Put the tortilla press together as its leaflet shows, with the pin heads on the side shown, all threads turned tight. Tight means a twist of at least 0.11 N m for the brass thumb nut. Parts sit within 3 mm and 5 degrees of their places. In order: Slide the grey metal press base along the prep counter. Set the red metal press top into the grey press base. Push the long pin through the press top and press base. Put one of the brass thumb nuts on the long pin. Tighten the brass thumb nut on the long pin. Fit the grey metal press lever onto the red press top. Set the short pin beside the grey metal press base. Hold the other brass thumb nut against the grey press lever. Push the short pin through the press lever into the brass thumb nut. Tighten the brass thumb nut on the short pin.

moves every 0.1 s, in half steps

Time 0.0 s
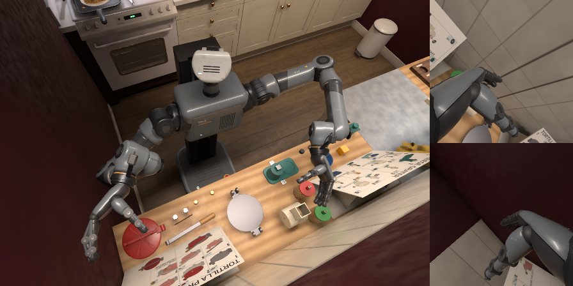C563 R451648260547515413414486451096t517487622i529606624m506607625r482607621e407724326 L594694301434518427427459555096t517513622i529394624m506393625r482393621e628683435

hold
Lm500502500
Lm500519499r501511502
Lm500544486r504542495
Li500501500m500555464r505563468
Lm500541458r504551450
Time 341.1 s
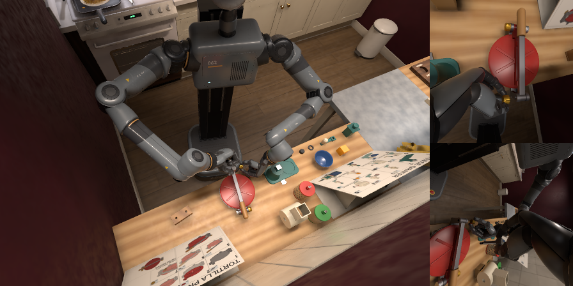C563 R528712328557575465554499584004t516533623i525563625m506545564r486543557e422657370 L546753348422550536474420554006t516470624i525440624m506456566r487459560e632705418

R493498490488554477500e438532554
R492500489486550478500e447528549
R492504489486548481500e461530544
R490504487484544482500e467528539
R488504487484540485500e476524531
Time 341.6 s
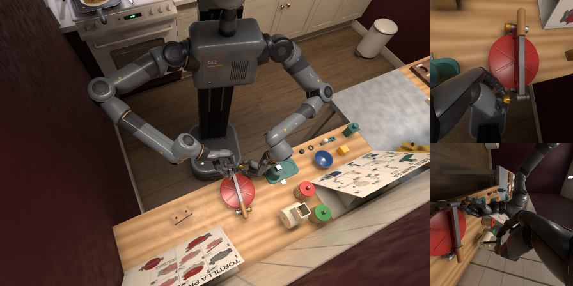C563 R526712324546559434584494554004t516533623i525563625m506545564r486543557e410665382 L546753348422550536474420554006t516470624i525440624m506456566r487459560e632705418

R485504486483536488500
R484506489484534489500
R484508489487530492500
R486510491488526494500
R486508491488524494500t503508498i499492498
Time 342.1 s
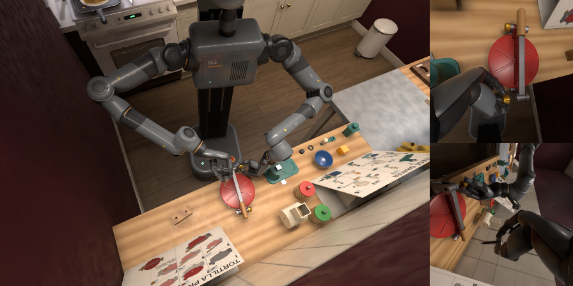C563 R521714320529547416595492528004t516533623i525563625m506545564r486543557e407669387 L546753348422550536474420554006t516470624i525440624m506456566r487459560e632705418

R486508491491520494500t502505499i499495499
R487508492492518496500t502504499i499496499m500500502r500499501
R488508494493516498500r500499502
R491506494494512499500m500500503r500499503
R493504498496508498500
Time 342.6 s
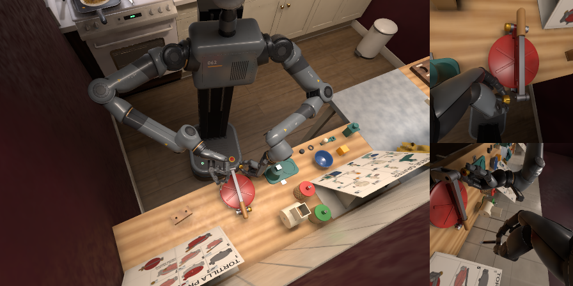C563 R518715318518541411598490516005t518532624i525563625m506544566r487542559e407672388 L546753348422550536474420554006t516470624i525440624m506456566r487459560e632705418

R494504499497506500500
hold
hold
hold
R497500502502506493500
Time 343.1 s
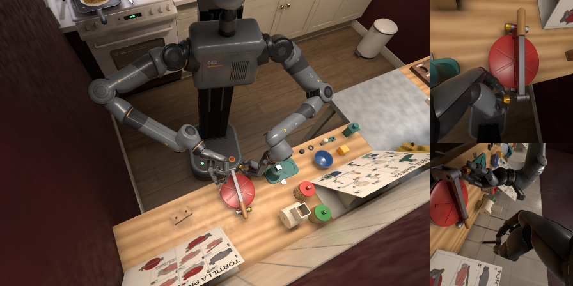C563 R517715317516540410599489513005t518532624i525563625m506545567r487542560e407673388 L546753348422550536474420554006t516470624i525440624m506456566r487459560e632705418

R491500504508514487500
R482502509516524478500
R475502514523534470500e491504514
R472502513526540468500
R472502513529540468500t500505499
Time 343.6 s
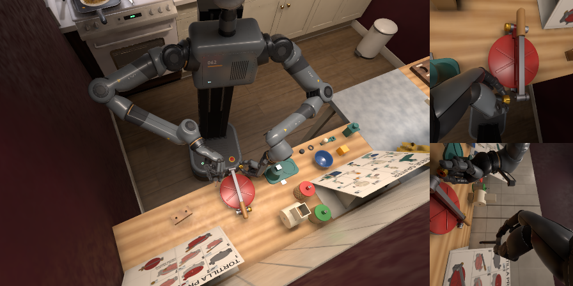C563 R511716320503554416592466481005t518532624i525563625m506545567r487542560e405675391 L546753348422550536474420554006t516470624i525440624m506456566r487459560e632705418

R475506514533538471500
R475506514534538472500t500506498i499494498
R478508514537536473500t501507498i499493498m500500499r500500499
R478510514541534472500t501508498i499492498m500500498r500501498
R481512514546532471500t502507498i500493498
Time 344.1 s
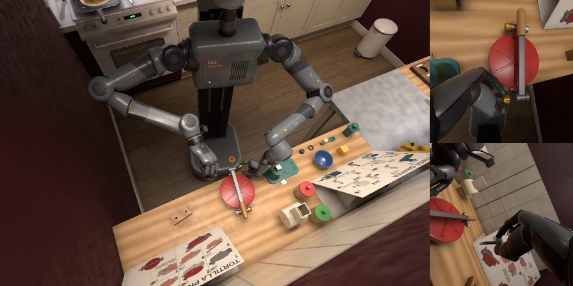C563 R504720325497581441568458440005t516532623i525562625m506545566r487542558e404675393 L546753348422550536474420554006t516470624i525440624m506456566r487459560e632705418

R484514515544528469500t502508498i499492497m500500498r500501498
R487518512543524468500t502509498e491478512
R490522513544520465500t502508498e489476516
R492522513540518463500i500494498e489480518
R495526514536516461500t502506499i500495499
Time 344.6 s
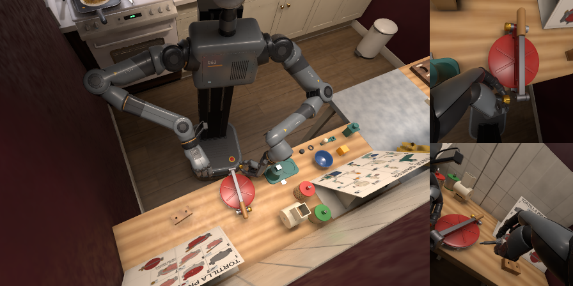C563 R502726329515595473543469415005t517532623i525562624m506545564r486543557e402670397 L546753348422550536474420554006t516470624i525440624m506456566r487459560e632704418

R498530514533514458500t502505499i500496499m500500501r500499501
R499534516533514453500m500500502r500499502
R500538517529516451500t501504499
R504540519526518448500m500500502r500499502
R509544518522520449500t501505499
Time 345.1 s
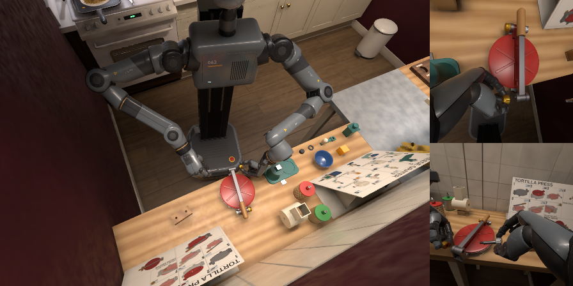C563 R504736335558581496517483403005t517532624i525563625m506544566r487541559e399676405 L546753348422550536474420554006t516470624i525440624m506456566r487459560e632704418

R510546517518520454500r500500501
R514546515511516467500t501506498i499494498
R517546512506510481500t501505499i500495499m500500499r500501499
R523546510i500496499
R525544506m500499500r500499500
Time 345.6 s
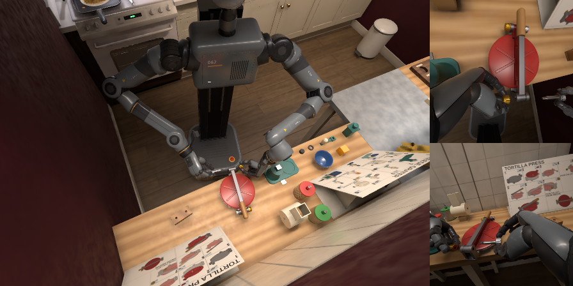C563 R509748338573568495504488401005t517532624i525563625m506544566r487542559e403700418 L546753348422551536474420554006t516470624i525440624m506456566r487459560e632704418

R518532504m500500501r500499501
R511518504m500500501
R504508502
R503502500
hold
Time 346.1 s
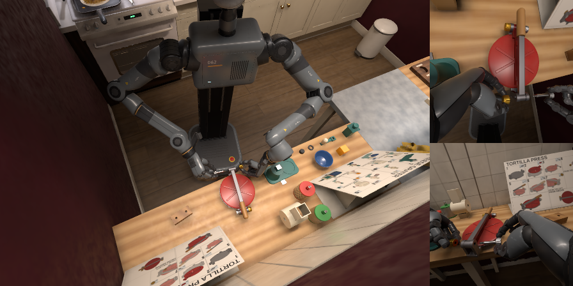C563 R512752339573568495504488401005t517532624i525563625m506544567r487541560e406705419 L546753348422551536474420554006t516470624i525440624m506456566r487459560e632704418

R500500500
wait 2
R501500502500500497500 L497502500500498500500
R504502502 L494504499
R507504502502500496500 L492506499500498497500
R510504503501502494500 L490506497
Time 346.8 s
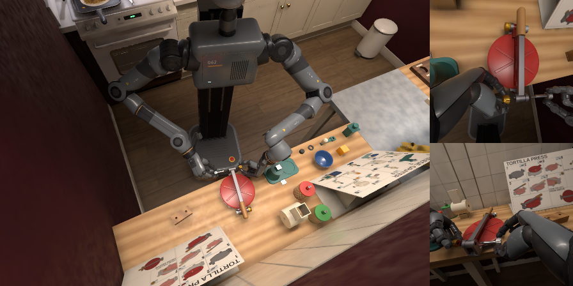C563 R512752339575566496504489401005t517532624i525563625m506544567r487541560e407706419 L545754347422551535473420554006t516470624i525440624m506456566r487459560e631705417

R510504503501502494500 L493504498
R508504504502500496500e505508504 L494502499500498500500
R505504504500500497500e503504500
R504502502 L497502500
hold
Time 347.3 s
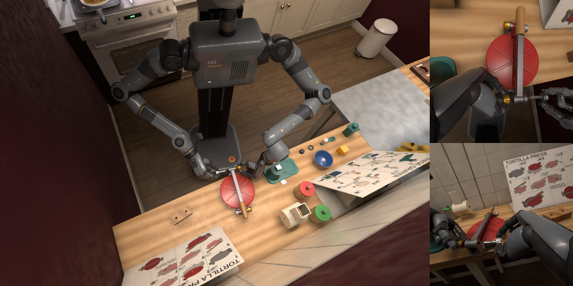C563 R514753340577564495503489401005t517532624i525563625m506544567r487541560e408709421 L543755347421551534472421554006t516470624i525440624m506456566r487459560e630706417

R501500502500500497500 L500500500
R500500500
hold
hold
hold
R501500502
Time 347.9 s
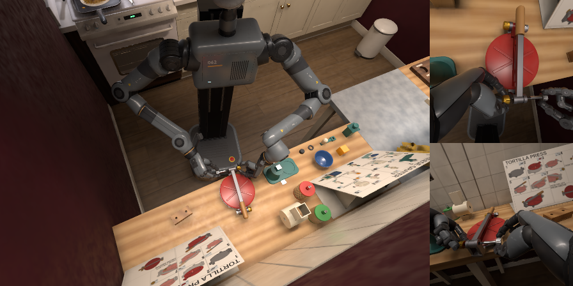C563 R515753340578563495503489401005t517532624i525563625m506544567r487541560e409710421 L543755347421551534472421554006t516470624i525440624m506456566r487459560e630706417

R504498502500500503500
R507498502
R508498501
R510498503
R512498503
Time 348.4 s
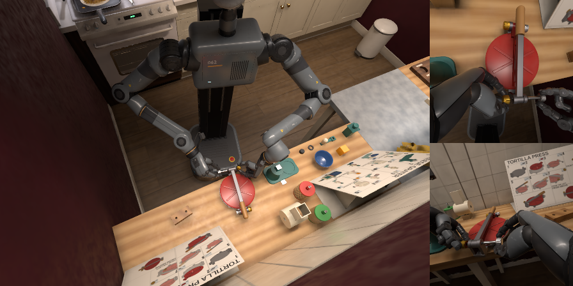C563 R517753340577564495503489401005t517532624i525563625m506544567r487541560e409710420 L543755347421551534471421554006t516470624i525440624m506456566r487459560e630706417

R512500503
R510500503
R506500501
R504498502
R504498502
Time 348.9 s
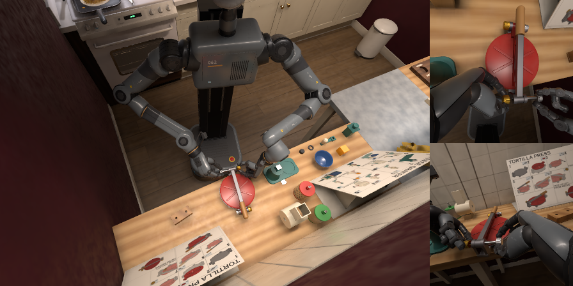C563 R519753341577564495503489401005t517532624i525563625m506544567r487541560e410711420 L543755347421551534471421554006t516470624i525440624m506456566r487459560e630706417

hold
hold
R500500500
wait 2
R501500502
R503500500500498500500
R506500501
R506500501502498499500
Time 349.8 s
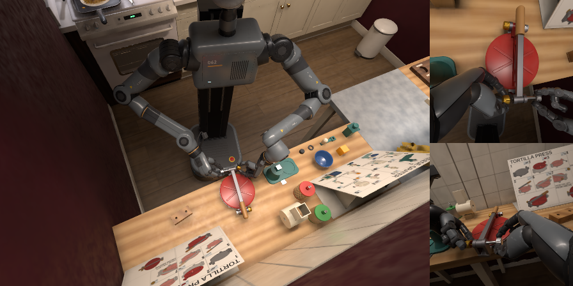C563 R519753341577564496504489401005t517532624i525563625m506544567r487541560e411711419 L543755347421551534471421554006t516470624i525440624m506456566r487459560e630706417

R507500502
R506500501500498500500
R504500502
R503500500
hold
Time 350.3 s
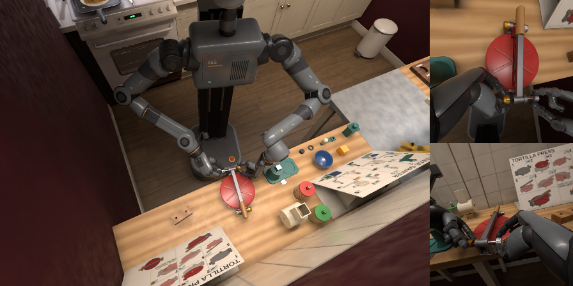C563 R521753341577564497505490401005t517532624i525563625m506544567r487541560e411712418 L543755347421551534471421554006t516470624i525440624m506456566r487459560e630706417

hold
hold
R501498502
R505498504
R511498504
R515498504
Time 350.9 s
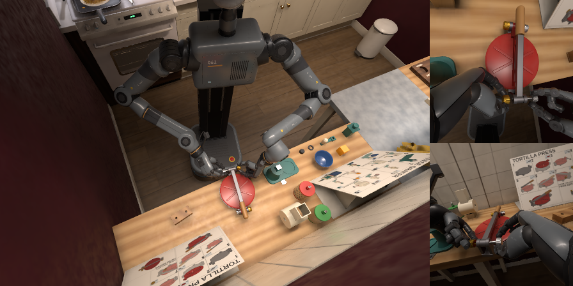C563 R522753342577564497505490401005t517532624i525563625m506544567r487541560e411712418 L543755347421551534471421554006t516470624i525440624m506456566r487459560e630706417

R512500503
R510500503
R507500502
R506500501
R504500502
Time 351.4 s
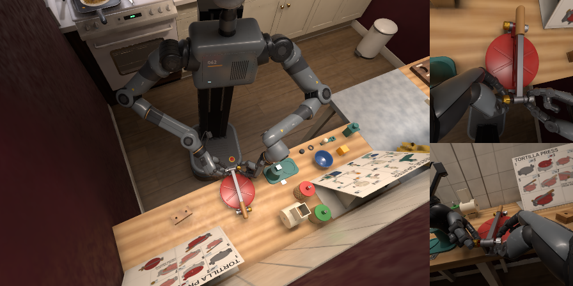C563 R525753342577564497505490401005t517532624i525563625m506544567r487541560e413714417 L543755347421551534471421554006t516470624i525440624m506456566r487459560e630706417

hold
R501498502
hold
hold
hold
R502500499498498501500 L497500500
